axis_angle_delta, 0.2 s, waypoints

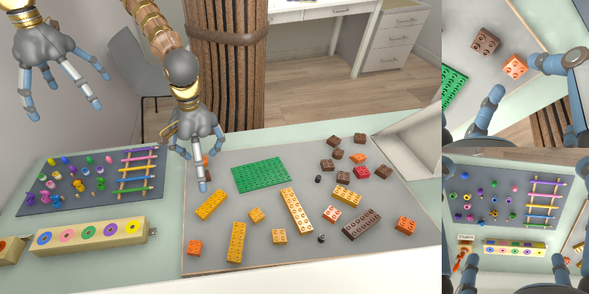R 586 -41 269, 0 0 -100, 0 100 0, 195, tips 0 -110 179, 109 0 179, 0 109 179, -109 0 179. L 453 267 67, 0 0 -100, 67 -74 0, 54, tips 0 37 179, 146 0 157, 0 -37 179, -146 0 157. Base. Camera 807 642 595, -55 -45 -71, -56 82 -9

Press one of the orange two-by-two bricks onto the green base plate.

right position: 0.0 -0.1 0.0; rotation: -0.18 -0.98 0.06 0.1
left position: -0.2 -0.1 -1.3; rotation: -0.01 -0.17 -0.99 0.6; gripper: 4.6; thumb: 0.0 -0.5 0.0; index: 0.0 0.0 0.1; middle: 0.0 0.5 0.0; ring: 0.0 0.0 0.0
base: 0.0 0.0 0.0
